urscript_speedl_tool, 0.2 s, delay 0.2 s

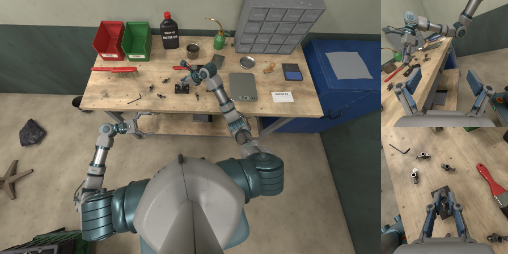R -50 703 557, -62 73 30, 43 -1 90, 17. L -201 701 294, 97 7 22, 18 38 -91, 96. Base. Camera 1684, 0 93 36, 100 0 0

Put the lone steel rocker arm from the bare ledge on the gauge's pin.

speedl(in_tool([0.000, 0.000, 0.000, 0.00, 0.00, 0.00]), a=5) # right
rq_move(255) # right
speedl(in_tool([0.000, 0.000, 0.000, 0.00, 0.00, 0.00]), a=5) # left
rq_move(0) # left
set_base([0.000, 0.000, 0.00])
